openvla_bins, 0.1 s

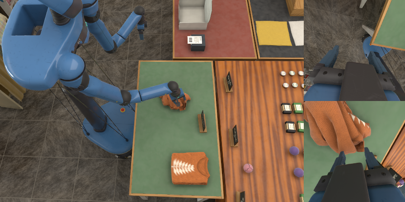R 198 -6 1763, 30 37 88, 90 -41 -13, 61. L -75 -528 1926, 5 43 90, -3 90 -43, 94. Base. Camera 1699, -5 -43 -90

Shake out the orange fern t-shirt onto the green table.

128 128 128 128 128 128 154 128 128 128 128 128 128 255 128 128 128
